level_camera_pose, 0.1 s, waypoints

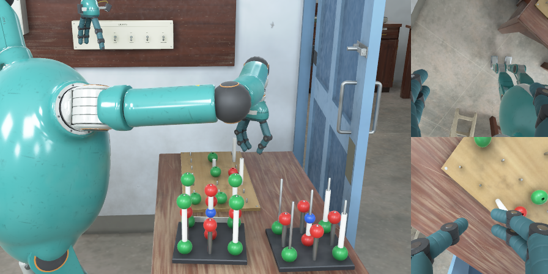R 145 517 1347, 0 100 -1, -75 1 66, 29, tips 0 -23 145, 12 22 147, -12 23 146. L -397 268 1716, 0 100 0, 61 0 -79, 126, tips 0 75 145, 12 -74 147, -12 -74 147. Base. Camera 657, 0 34 94, 100 -1 0
R536629587500600499425501566029t500500500i500500500m500500500 L401567679500600500561500421126t500500500i500500500m500500500 B500500500

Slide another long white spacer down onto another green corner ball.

R532635594500600500425500566030
